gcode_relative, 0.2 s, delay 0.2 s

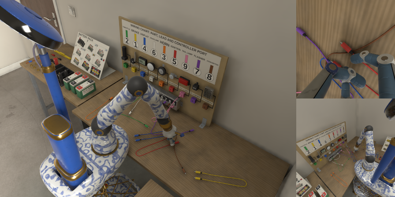R 417 -237 38, 33 -12 -93, -87 35 -35, 29, tips 0 29 102, 17 10 133, -17 10 133. Base. Camera -415 -755 1236, 56 50 -66, 67 -74 1

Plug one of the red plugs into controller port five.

G91 G1 X2.5 Y-8.2 Z-7.7 A-1.8 B-3.4 C-3.2 S28.4
